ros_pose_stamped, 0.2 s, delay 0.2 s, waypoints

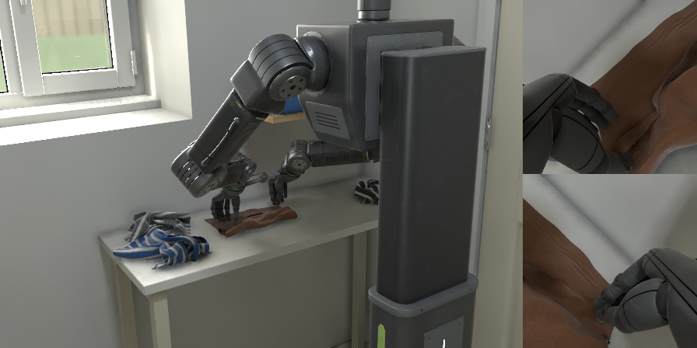R 571 -99 842, 7 0 -100, 100 0 7, 0, tips 12 37 104, 18 44 106, 3 42 106, -11 42 102, -23 44 92. L 545 78 833, -5 0 -100, -100 -1 5, 34, tips 12 -16 105, 18 -62 106, 3 -63 106, -10 -63 102, -23 -64 92. Base. Camera -798 792 1420, 82 -50 -29, -53 -85 -3
right_pose: {position: {x: 0.5711, y: -0.0986, z: 0.8422}, orientation: {x: 0.706, y: 0.708, z: 0.024, w: 0.026}}
right_gripper: {position: 0.0000}
right_thumb: {thumb_x: 0.0119, thumb_y: 0.0369, thumb_z: 0.1040}
right_index: {index_x: 0.0185, index_y: 0.0437, index_z: 0.1059}
right_middle: {middle_x: 0.0030, middle_y: 0.0422, middle_z: 0.1056}
right_ring: {ring_x: -0.0105, ring_y: 0.0421, ring_z: 0.1023}
right_little: {little_x: -0.0233, little_y: 0.0436, little_z: 0.0920}
left_pose: {position: {x: 0.5453, y: 0.0778, z: 0.8327}, orientation: {x: 0.709, y: -0.704, z: -0.019, w: 0.018}}
left_gripper: {position: 0.0338}
left_thumb: {thumb_x: 0.0121, thumb_y: -0.0161, thumb_z: 0.1047}
left_index: {index_x: 0.0179, index_y: -0.0624, index_z: 0.1058}
left_middle: {middle_x: 0.0029, middle_y: -0.0627, middle_z: 0.1057}
left_ring: {ring_x: -0.0102, ring_y: -0.0630, ring_z: 0.1020}
left_little: {little_x: -0.0234, little_y: -0.0643, little_z: 0.0921}
base: {forward: 0.0000, left: 0.0000, turn_left: 0.000}

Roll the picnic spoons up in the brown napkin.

right_pose: {position: {x: 0.5711, y: -0.0983, z: 0.8421}, orientation: {x: 0.706, y: 0.708, z: 0.024, w: 0.026}}
right_thumb: {thumb_x: 0.0128, thumb_y: 0.0407, thumb_z: 0.1028}
right_index: {index_x: 0.0182, index_y: 0.0417, index_z: 0.1051}
right_middle: {middle_x: 0.0032, middle_y: 0.0410, middle_z: 0.1050}
right_ring: {ring_x: -0.0105, ring_y: 0.0428, ring_z: 0.1023}
right_little: {little_x: -0.0233, little_y: 0.0435, little_z: 0.0919}
left_pose: {position: {x: 0.5453, y: 0.0783, z: 0.8290}, orientation: {x: 0.709, y: -0.705, z: -0.015, w: 0.011}}
left_gripper: {position: 0.0344}
left_thumb: {thumb_x: 0.0119, thumb_y: -0.0158, thumb_z: 0.1043}
left_index: {index_x: 0.0176, index_y: -0.0626, index_z: 0.1052}
left_middle: {middle_x: 0.0030, middle_y: -0.0628, middle_z: 0.1057}
left_ring: {ring_x: -0.0101, ring_y: -0.0632, ring_z: 0.1020}
left_little: {little_x: -0.0234, little_y: -0.0645, little_z: 0.0921}
base: {forward: -0.0003, left: 0.0002, turn_left: 0.000}
